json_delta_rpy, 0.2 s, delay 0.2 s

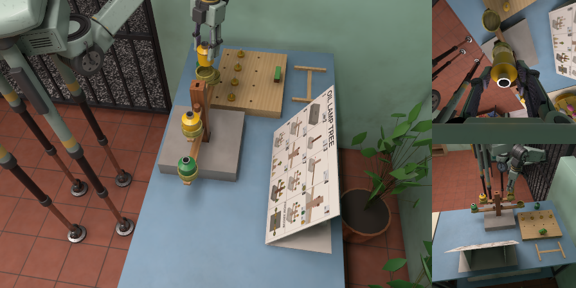R 612 -133 354, -13 -11 -98, 67 -74 0, 47. Base. Camera 518 -952 1033, 8 57 -82, 98 -18 -4

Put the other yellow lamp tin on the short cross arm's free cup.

{"arm": {"position": {"x": 0.1, "y": 0.2, "z": -2.4}, "rotation": {"roll": -0.1, "pitch": 0.0, "yaw": -0.1}, "grip": 0.37}}
